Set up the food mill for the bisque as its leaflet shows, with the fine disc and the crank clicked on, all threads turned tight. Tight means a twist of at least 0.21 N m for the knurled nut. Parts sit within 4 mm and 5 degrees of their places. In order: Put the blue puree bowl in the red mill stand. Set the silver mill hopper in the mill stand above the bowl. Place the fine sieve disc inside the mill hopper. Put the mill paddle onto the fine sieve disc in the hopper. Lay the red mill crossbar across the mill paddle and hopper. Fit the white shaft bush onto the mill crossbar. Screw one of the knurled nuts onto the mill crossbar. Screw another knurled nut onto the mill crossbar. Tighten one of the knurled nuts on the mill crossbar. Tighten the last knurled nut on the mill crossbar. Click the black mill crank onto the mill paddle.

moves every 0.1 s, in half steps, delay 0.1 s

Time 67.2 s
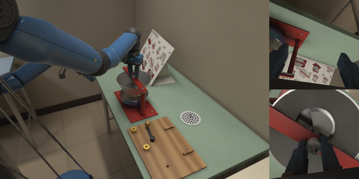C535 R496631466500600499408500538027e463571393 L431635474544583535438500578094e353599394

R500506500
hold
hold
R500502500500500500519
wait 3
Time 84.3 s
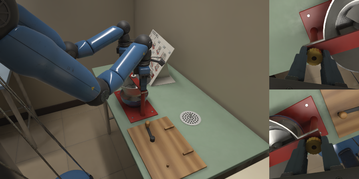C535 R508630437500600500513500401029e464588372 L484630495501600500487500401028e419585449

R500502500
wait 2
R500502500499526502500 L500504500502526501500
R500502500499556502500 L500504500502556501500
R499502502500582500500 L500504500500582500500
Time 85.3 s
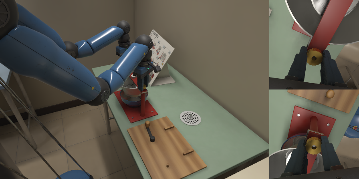C535 R508630437499600500430500429029e464587372 L484630495501600500414501449028e419585449

R501504502499612502500 L502504499499614502500
R501504502499612502500 L501504498500614500500
R503504503499612502500 L501504498500614500500
R503504503499612502500 L501504498499612502500
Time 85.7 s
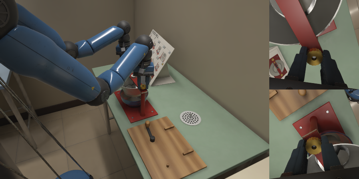C535 R508630437499600501400499507029e464588372 L484631495500600500405500532028e419585449

R503504503499612502500 L501504498499612502500
R503504503500612500500 L501504498499612502500
R503504503500612500500 L501504498499614502500
R503504503502612501500 L501504498499614502500
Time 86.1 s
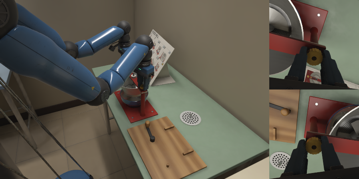C535 R508630437499600501440499580029e465587372 L484631495500600500462500593028e419585449

R504504501500612500500 L501504498499612502500
R504504501500612500500 L501504498499612502500
R504504501500612500500 L499504498501614502500
R504504501500612500500 L499504498499614502500
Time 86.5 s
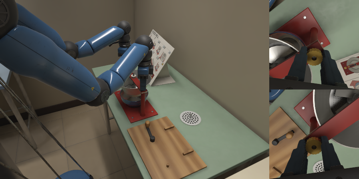C535 R508630437499600501521499598029e464588372 L484631495499600501546500589028e419585449

R504504499500612500500 L499504498499612502500
R504504499500612500500 L499504498499612502500
R504504499500614500500 L499504498499614502500
R502504499500614500500 L499504498499614502500
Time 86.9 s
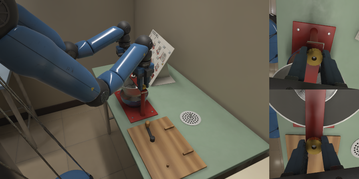C535 R508630437500600501588500548029e464588372 L484631495500600502597500524028e419585449

R502504499498610499510 L499504498499610502511
R502504499498590499500 L499504498499590502500
R502504499500562500500 L499504498499564502500
R502504499500510500500 L498504499499512502500
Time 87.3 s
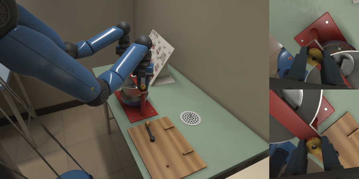C535 R508631437500600500597500477035e464588372 L484631495501600502588500452030e419585449

R502500501500458500500 L500502500500458500500
R499498502500418500500 L500498500500420500500
R498498499500396500500 L498498499500398500500
R498498499502388501500 L498498499500390500500
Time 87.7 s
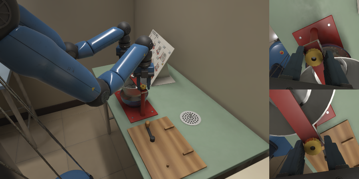C535 R508631437500600500599500515039e464588372 L484631494500600501599501488039e419585449

R500500500502384501500 L498500499500386500500
R500500500500384500500 L500500500501386498500
R500500500500386500500 L500500500501388498500
R500500500501386498500 L500500500500388500500
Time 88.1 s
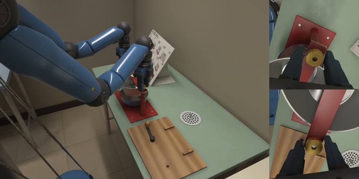C535 R508631437500600501551500586039e464588371 L483631494500600501573500568039e419585449

R500500500501386498500 L500498500500386500500
R498498499500384500500 L500498500500386500500
R500498500500386500500 L501500498501388498500
R500500500500386500500 L501500498501388498500
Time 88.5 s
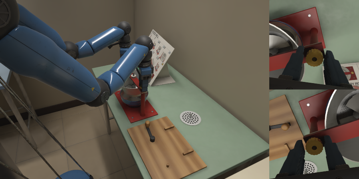C535 R508631437499600501466499594039e464588372 L484631494499600500495500600039e419585449

R500500500500386500500 L498500499500388500500
R500500500500384500500 L500500500500386500500
R500500500500384500500 L500500500501386498500
R500500500500386500500 L500500500501388498500
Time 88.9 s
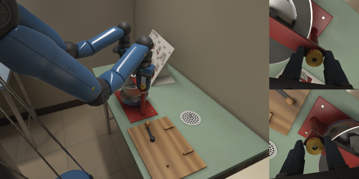C535 R508631437499600500406499533039e464588372 L484631494500600500420499560039e419585449

R498498499501386498500 L498500499500388500500
R498498499502384499500 L500498500500386500500
R500500500500384500500 L500498500501386498500
R500500500500386500500 L500500500501388498500
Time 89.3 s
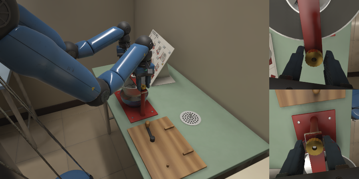C535 R508631437499600500415500448039e464588372 L484631494500600500402500478039e419585449

R500500500500386500500 L500500500500388500500
R500500500502386501500 L500498500500388500500
R500498500502386501500 L501498498500388500500
R500498500501386498500 L501500498500388500500
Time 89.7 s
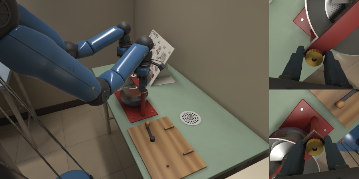C535 R508631437499600500486500401039e464588372 L484631495500600500453500412039e419585449

R500500500501388498461 L500500500500390500461
R498500499502406501500 L498500499501408498500
R498500499502432501500 L498500499501432498500
R500500500500464500500 L500500500500464500500
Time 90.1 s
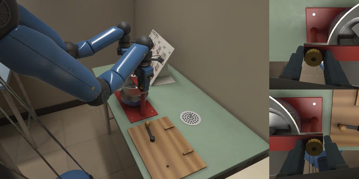C535 R508631437499600501559501419035e464588372 L484632494500600500526500404037e419585449

R501500498500488500500
L501498498500498500500
hold
hold
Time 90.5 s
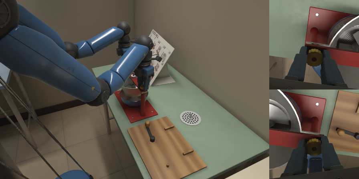C535 R508631437499600501567501426029e464588372 L484632495500600500536500407029e419585449

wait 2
R500500500500528500500 L501498498500528500500
R500500500500558500500 L501498498500558500500
R500500500500584500500 L501498498500584500500
R500500500498604499500 L501498498499606502500
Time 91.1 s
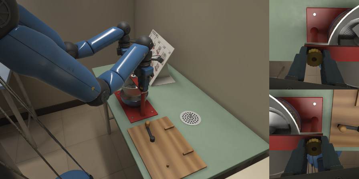C535 R508631437499600501549501413029e464588372 L484632495500600500516500401029e419585449

R500500500498612499500 L501498498499614502500
R500500500500614500500 L501498498500616500500
R500500500499614502500 L501498498500616500500
R499500502499616502500 L501498498499616502500
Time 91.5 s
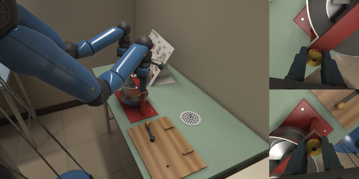C535 R508631437500600501469501405029e464588372 L484632495500600501437500422029e419585449

R499500502500616500500 L501498498499616502500
R501500502500614500500 L501498498500616500500
R501500502499614502500 L501498498499616502500
R501500502499614502500 L501498498499616502500
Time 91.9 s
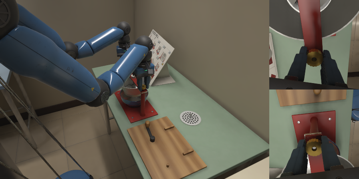C535 R508631437500600501407500464029e464588371 L484632495500600501400500500029e419585449

R501500502500614500500 L501498498499614502500
R503500503500616500500 L499498498499614502500
R503500503500616500500 L499498498499616502500
R503500503500616500500 L499498498499616502500
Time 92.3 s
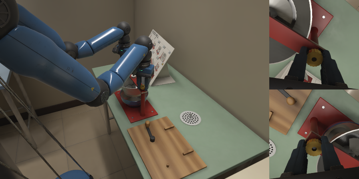C535 R508631437500600500413500550029e464588372 L484632495501600501436500577029e419585449

R503500503500614500500 L499498498499616502500
R504500501500614500500 L499498498501616502500
R504500501501616498500 L499498498501616502500
R504500501501616498500 L499498498499616502500
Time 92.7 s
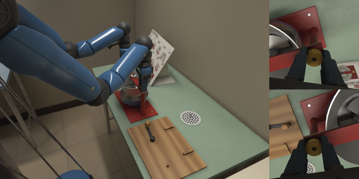C535 R507631437499600500483500599029e464588372 L484632495500600500519500598029e419585449

R504500501500614500500 L501498498500616500500
R504500499500614500500 L500498500500616500500
R504500499498616499500 L500498500499616502500
R504500499498616499500 L500498500500614500500
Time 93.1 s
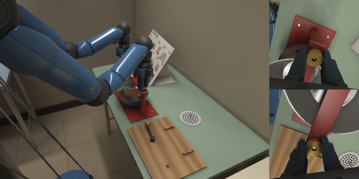C535 R508631437499600501566500575029e464588372 L484632495500600500588500547029e419585449

R504500499498616499500 L500498500500614500500
R502500499498610499510 L500498500502610501510
R502500499500592500500 L501498498502594501500
R502500499500564500500 L501498498499564502500
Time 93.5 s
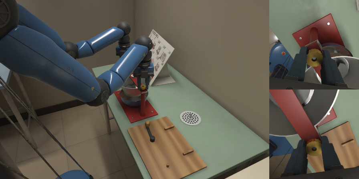C535 R508631437500600501600500498029e464588372 L484632495500600500593500463029e419585449

R501498498499512502500 L501498498499510502500
R499498498500458500500 L500500500500458500500
R498500499500418500500 L498500499500418500500
R500500500500394500500 L498500499500394500500
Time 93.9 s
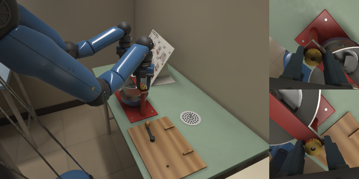C535 R508631437499600501599501486039e464588372 L484632494500600500588500452039e419585449

R500498500501386498500 L498500499500388500500
R500498500501386498500 L500500500500386500500
R498500499500386500500 L500498500502386501500
R500500500500386500500 L500498500502386501500
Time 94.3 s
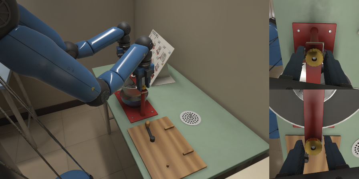C535 R508631437500600500576500565039e464588372 L484632494500600500594500534039e419585449

R500500500500384500500 L500500500501384498500
R500498500500384500500 L498500499501384498500
R498498499500386500500 L498500499500386500500
R498500499500386500500 L500498500500386500500
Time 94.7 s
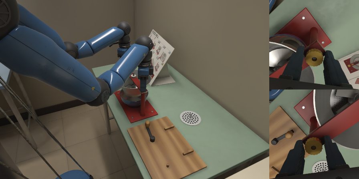C535 R508631437500600500509500600039e464588372 L484632494500600501544499590039e419585449

R500500500500386500500 L500498500500386500500
R500500500502386501500 L500500500500386500500
R500498500502384501500 L500500500501384498500
R501500498501384498500 L500498500501384498500
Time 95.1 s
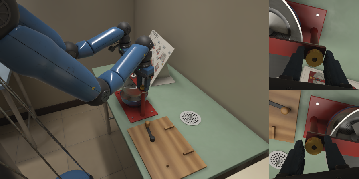C535 R508631437500600500429499570039e464588372 L484632494500600501458499591039e419585449

R501500498501386498500 L498500499500386500500
R498500499500386500500 L500500500500386500500
R500498500500386500500 L501498498501386498500
R500498500500386500500 L501498498501386498500
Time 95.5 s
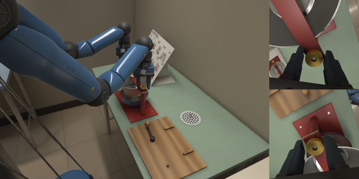C535 R508631437499600501402500478039e464588372 L484632495500600501401499514039e419585449

R500500500500386500500 L498500499500384500500
R500500500501384498500 L500500500500384500500
R500498500502384499500 L500500500501386498500
R498498499500386500500 L500498500501386498500
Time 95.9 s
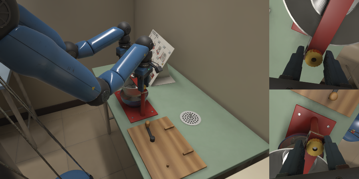C535 R508631437500600500455500411039e464588372 L484632494499600500426500432039e419585449

R498500499500386500500 L498498499500384500500
R500500500500388500461 L500500500500388500461
R500500500500406500500 L500500500500408500500
R500498500502432501500 L500500500500432500500
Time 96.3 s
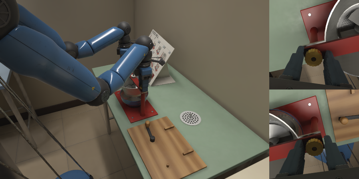C535 R508631437499600500539500408039e464588372 L484632494500600500505500400039e419585449

R500498500502464501500 L500500500500462500500
R501500498500488500500
hold
hold
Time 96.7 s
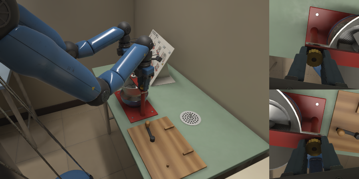C535 R508631437499600500567501426028e464588372 L484632495500600500536500407029e419585449

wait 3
L499498498
hold
hold
R501500498500528500500 L499498496500526500500
R501500498500558500500 L499498496500558500500
R501500498498584499500 L499498496500586500500
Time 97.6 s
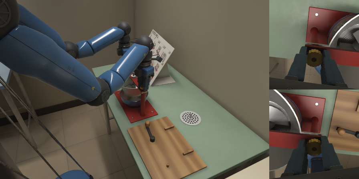C535 R508631437499600501560501420028e464588372 L484632495500600500529500404029e419585449

R500500500498604499500 L499498496500606500500
R498500499498612499500 L499498498500614500500
R500500500500614500500 L499498498500616500500
R500500500500616500500 L499500498500616500500
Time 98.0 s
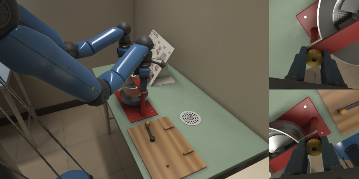C535 R508631437499600500501500400028e464588372 L484632495500600501466501406029e419585449

R499500502498616499500 L499500498499616502500
R499500502500614500500 L499500498499616502500
R499500502500614500500 L499500498499616502500
R501500502499616502500 L501500498499618502500
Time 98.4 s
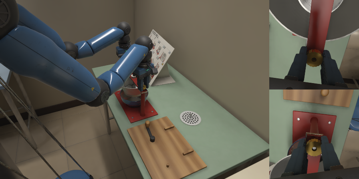C535 R508631437500600500417500445028e464588371 L484632494500600501403500477029e419585449

R501500504500614500500 L501500498499616502500
R501500504500614500500 L501500498499616502500
R503500505502616501500 L501500498499616502500
R503500503502616501500 L501500498499616502500
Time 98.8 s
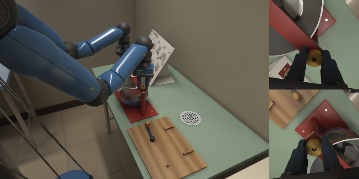C535 R508631437500600500404500529028e464588372 L484632494501600500420500561029e419585449

R503500503500614500500 L501500498501618502500
R503500503500614500500 L501500498501618502500
R505500504500616500500 L501500498501616502500
R506500502500616500500 L501500496501616502500
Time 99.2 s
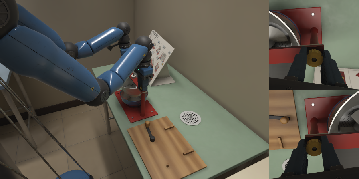C535 R507631437499600500462500592028e464588372 L483632495500600500497500600029e419585449

R506500502501616498500 L501500496499618502500
R506500502501614498500 L501500496500616500500
R506500500498614499500 L501500496500616500500
R504500499498616499500 L501500496499618502500
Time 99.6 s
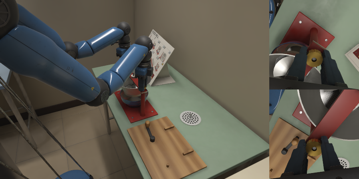C535 R507631437499600501547500588028e464588372 L484632495500600500575500566029e419585449

R504500499498616499500 L499500496499616502500
R504500499498616499500 L499500496499616502500
R502500499500612500511 L499500496499614502510
R502500499500592500500 L499500496499594502500
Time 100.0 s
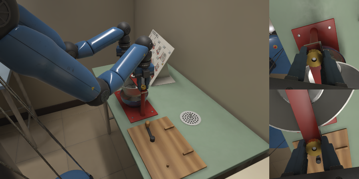C535 R508632437499600500598501519028e464588372 L484632495500600501599500484029e419585449

R503500497500564500500 L499498496499566502500
R503500497500510500500 L501498498500512500500
R501500498498458499500 L500500500500458500500
R500500500500418500500 L500500500500418500500
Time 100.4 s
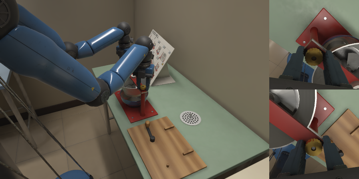C535 R508632437500600501597501475039e464588372 L484632494500600500582500442039e419585449

R500500500500396500500 L500498500500396500500
R498498499500388500500 L500498500500388500500
R498498501500384500500 L500498500500386500500
R500498500502384501500 L500500500500384500500
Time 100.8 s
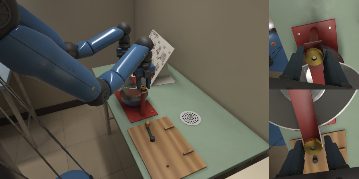C535 R508632437499600500589500546039e464588372 L484632494500600500599500512039e419585449

R500500500502386501500 L500500500500384500500
R500500500500386500500 L500500500500384500500
R498500499501384498500 L500498500500386500500
R498498499501384498500 L498498499500386500500
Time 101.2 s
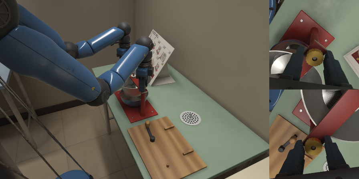C535 R508632437499600500520500598039e464588372 L484632494500600500553500585039e419585449

R500500500500386500500 L498500499502386501500
R500500500500386500500 L499500498500386500500
R501500498500386500500 L501500498501384498500
R501498498500384500500 L500500500500384500500
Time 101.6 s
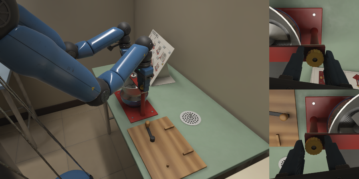C535 R508632437500600500437500578039e464588372 L484632494500600500469500595039e419585449

R500498500500384500500 L500500500500386500500
R500500500500386500500 L500498500500386500500
R498500499500386500500 L500500500500384500500
R498498499502386501500 L500500500501386498500
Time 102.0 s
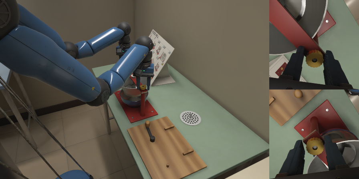C535 R508632437499600500400499500039e464588372 L484632494500600500407500536039e419585449

R500500500502384501500 L498498499501386498500
R500500500501384498500 L498498499500384500500
R500498500501386498500 L500500500500384500500
R500500500500386500500 L500500500500386500500
